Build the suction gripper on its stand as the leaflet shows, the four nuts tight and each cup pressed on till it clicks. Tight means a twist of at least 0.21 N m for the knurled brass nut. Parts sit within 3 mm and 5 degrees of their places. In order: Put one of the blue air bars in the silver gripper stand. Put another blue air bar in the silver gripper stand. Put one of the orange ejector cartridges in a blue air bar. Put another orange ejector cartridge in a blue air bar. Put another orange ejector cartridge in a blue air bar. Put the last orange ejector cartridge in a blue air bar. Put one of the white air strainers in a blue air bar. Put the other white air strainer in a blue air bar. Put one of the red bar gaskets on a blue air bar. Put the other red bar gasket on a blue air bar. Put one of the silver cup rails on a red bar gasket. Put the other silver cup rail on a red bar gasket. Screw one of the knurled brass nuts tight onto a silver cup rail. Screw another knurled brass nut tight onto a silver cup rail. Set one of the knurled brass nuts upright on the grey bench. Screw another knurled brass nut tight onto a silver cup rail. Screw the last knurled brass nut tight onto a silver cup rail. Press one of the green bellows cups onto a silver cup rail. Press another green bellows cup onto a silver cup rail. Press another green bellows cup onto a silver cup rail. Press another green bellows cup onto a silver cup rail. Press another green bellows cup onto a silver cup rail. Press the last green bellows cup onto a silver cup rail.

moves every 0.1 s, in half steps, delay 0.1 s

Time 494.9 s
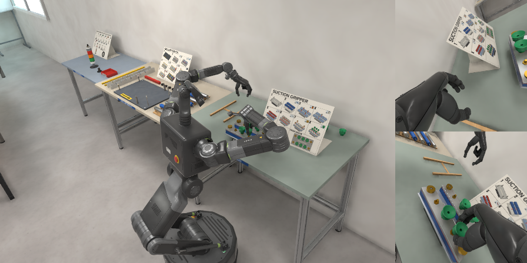C533 R552770649500600501533499595023t515526625i524564625m506565625r490543556l478542551e573719551 L555755739500600499403501524047t515484624i524423625m506423625r490459566l478460559e457714730

R498488499
hold
hold
hold
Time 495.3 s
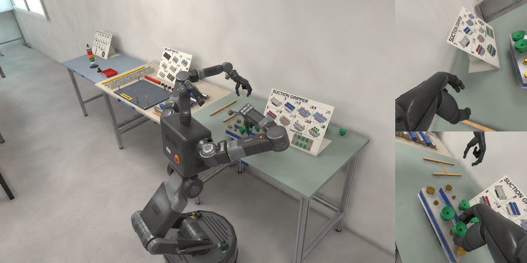C533 R552769649500600501533499595023t515526625i524564625m506565625r490543556l478542551e573718551 L555755739500600499403501524047t515484624i524423625m506423625r490459566l478460559e457714730

R500500500500498500500
R498500500
R498502500
R498502499
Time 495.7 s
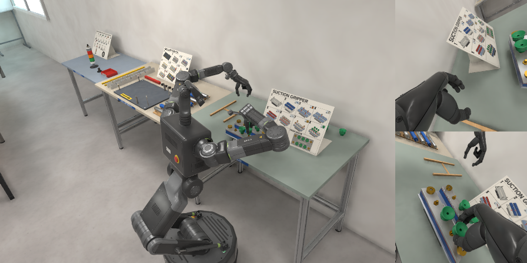C533 R552769649500600501532499595023t515526625i524564625m506565625r490543556l478542551e573718551 L555755739500600499403501524047t515484624i524423625m506423625r490459566l478460559e457714730

R498504499
R498506499
R500508498t502509498m500498500
R499508496
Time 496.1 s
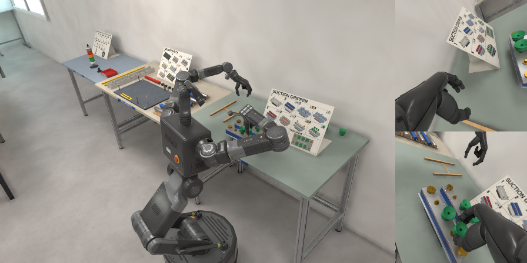C533 R552770650500600501532499595023t515526625i524564625m506565625r490543556l478542551e573719552 L555755739500600499403501524047t515484624i524423625m506423625r490459566l478460559e457714730

R499506496498500500500
hold
hold
hold
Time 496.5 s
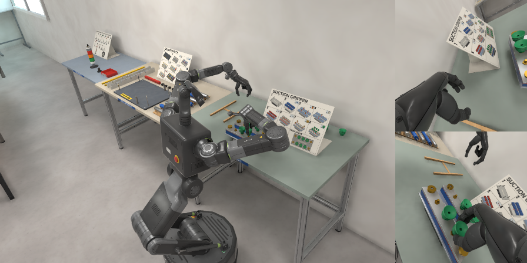C533 R552771649500600500532500595024t516526624i524565626m506566626r490543556l478542551e573719552 L555755739500600499403501524047t515484624i524423625m506423625r490459566l478460559e457714730

hold
hold
R500498498t501517495i498489497m500492497r500499501l501500501
R500500498t502528490i497484494m500486494l501499501
R500504498t503534487i497481493m500483493
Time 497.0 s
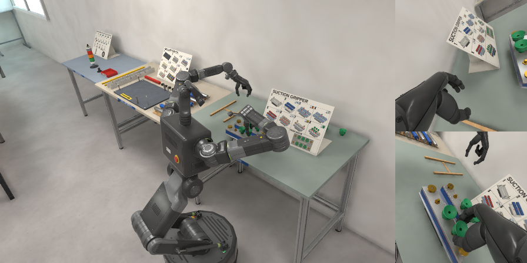C533 R552771649500600500532500595026t516525624i524566626m505567626r490543556l478542551e573719552 L555755739500600499403501524047t515484624i524423625m506423625r490459566l478460559e457714730

R498508499r499501500
R498510499m500484493l500501499
R500510498
R500512498
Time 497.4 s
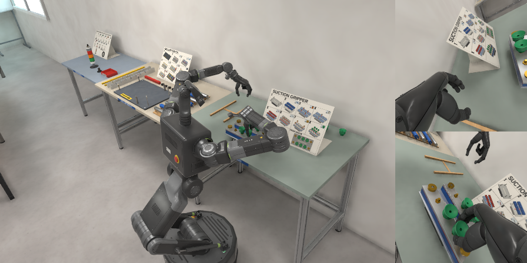C533 R552773649500600500532500595025t515526624i525565625m506566625r490543557l478542551e573720552 L555755738500600499403501524047t515484624i524423625m506423625r490459566l478460559e457714730

R498516499
R498520499
R500524498
R500528498
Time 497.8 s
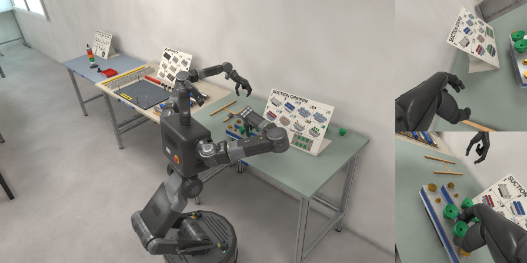C533 R552773649500600501532499595025t515525624i525564625m506566625r490543556l478542551e573721552 L555755738500600499403501524047t515484624i524423625m506423625r490459566l478460559e457714730

R500498498500500500500
R500498498498500500500
hold
hold
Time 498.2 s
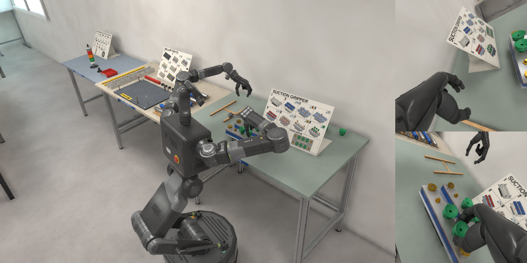C533 R552773649500600500532500595025t515524624i525564625m506565625r490543556l478542551e574721552 L555755739500600499403500524047t515484624i524423625m506423625r490459566l478460559e457714730

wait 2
R498498499t502524493i498489497m500490496
R498494499t500506499i499497499m500497499
R498492499t500499500i500501500m500501500
R498490499t500499500i500501500m500501500
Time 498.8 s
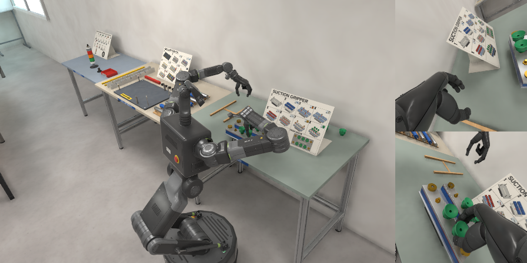C533 R552773649500600500532500595026t515524625i525565625m505566625r490543556l478542551e573721552 L555755739500600499403500524047t515484624i524423625m506423625r490459566l478460559e457714730

R498490499t500499500i500502500m500502500
R500490498t500499500i500502500m500502500
R500492498t500495500i500507500m500506500r500500502l500499501
R500490498t500490499i500512500m501513499r501497504l501497503
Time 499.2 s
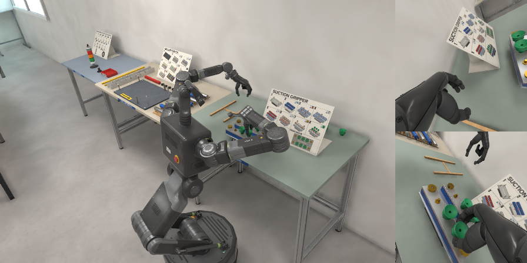C533 R552772649500600500532500595032t515521625i525567625m505569626r490543556l478542551e573720552 L555755739500600499403501524047t515484624i524423625m506423625r490459566l478460559e457714730

R500488498t500488499i499513500m501515499r500498504l500499504
R500486498t500494500m501508500r500497504l500499503
R500482498t500499500m500502500r500498503l500499505
R499476494r500498503
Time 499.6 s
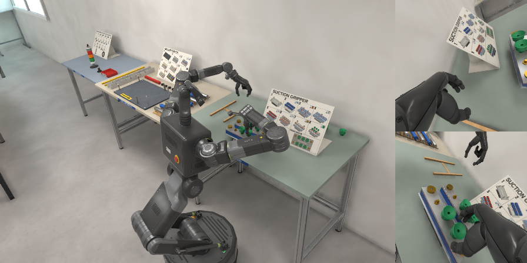C533 R552770649500600500532500595057t515510624i524581626m506583625r490541561l478540554e573719552 L555755739500600499403501524047t515484624i524423625m506423625r490459566l478460559e457714730

R505466478500502500500m500499500r500500502l501499504
R514460454500504500500r500500502
R528464419500514500500e481492414
R539474388500524500500r500501501
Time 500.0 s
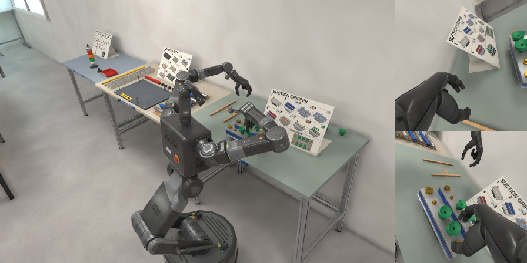C533 R553764645500600500533500594055t515512624i524582625m506582625r490539564l479539559e572717547 L555755739500600499403501524047t515484624i524423625m506423625r490459566l478460559e457714730

R547480370500532500500r500501501
R548486365498536500500r500501501
R545486370498536500500
R543488377498534500500
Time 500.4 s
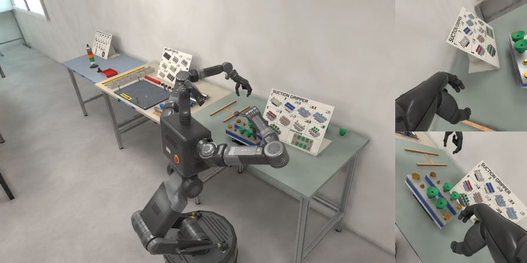C533 R562759621500600501552499586055t515512624i524582625m506582625r490540565l479539559e564721522 L555755738500600499403501524047t515484624i524423625m506423625r490459566l478460559e457713730

R537488395498528500500
R529492415498518500500
R517494451498510500500
hold
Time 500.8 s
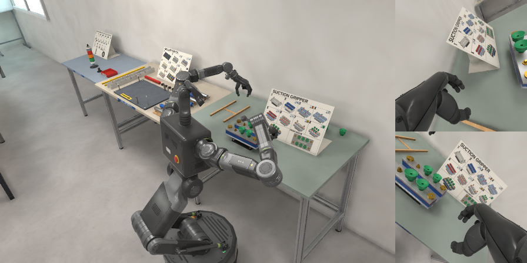C533 R570757599500600501567500574055t515512624i524582625m506582625r490540566l479539559e553729503 L555755738500600499403501524047t515484624i524423625m506423625r490459566l478460559e457713730

hold
hold
hold
hold
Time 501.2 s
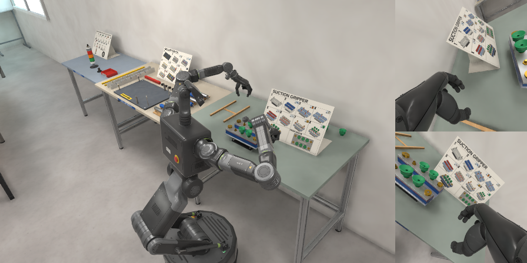C533 R571757596500600500569500573055t515512624i524582625m506582625r490540566l479539559e552730502 L555755738500600499403500524047t515484624i524423625m506423625r490459566l478460559e457713730

B500498502
B500494509
B500488520
B500481532
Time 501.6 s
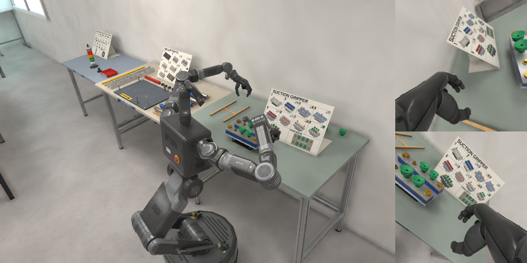C533 R572757597500600500568500573055t515512624i524582625m506582625r490540566l479539559e553730502 L554755739500600499403501523047t515484624i524423625m506423625r490459566l478460559e457713729

B500474542
B501468551
B501463559
B502458567
